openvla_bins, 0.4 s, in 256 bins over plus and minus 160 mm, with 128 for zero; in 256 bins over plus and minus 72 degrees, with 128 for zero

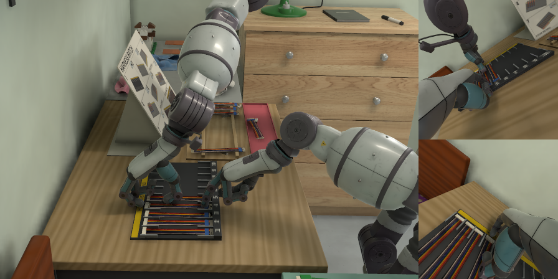R -133 156 1282, 9 90 43, -99 12 -6, 27, tips 24 24 133, 25 90 134, 8 54 93. L 67 164 1265, -9 90 43, 100 7 6, 0, tips 44 -96 117, 40 -135 150, 7 -50 81. Base. Camera 697, 3 -91 -42

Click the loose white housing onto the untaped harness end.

128 128 128 128 128 128 61 128 128 128 127 130 129 128 128 128 128 128 128 128 128 128 0 128 128 128 128 127 128 128 128 128 128 128 128
